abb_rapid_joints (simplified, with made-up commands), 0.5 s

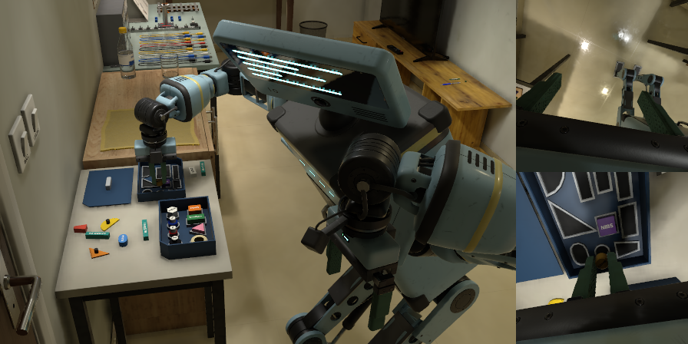R joints 120 84 -93 112 -92 86 -51, 424 -468 837, 0 -1 -100, -98 20 0, 17. L joints 47 117 19 127 133 -100 42, 297 361 1095, 0 0 -100, 0 -100 0, 110. Torso joints 341. Base. Camera 636 839 1641, -32 -80 -52, -93 37 0
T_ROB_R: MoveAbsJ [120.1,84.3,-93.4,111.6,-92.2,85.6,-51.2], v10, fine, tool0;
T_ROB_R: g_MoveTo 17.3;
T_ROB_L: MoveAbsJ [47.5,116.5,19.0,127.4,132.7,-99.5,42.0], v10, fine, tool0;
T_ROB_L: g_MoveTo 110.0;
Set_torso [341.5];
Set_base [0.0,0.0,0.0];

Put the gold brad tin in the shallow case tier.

T_ROB_R: MoveAbsJ [116.6,83.7,-94.9,110.8,-93.9,80.9,-51.2], v80, fine, tool0;
T_ROB_R: g_MoveTo 0.2;
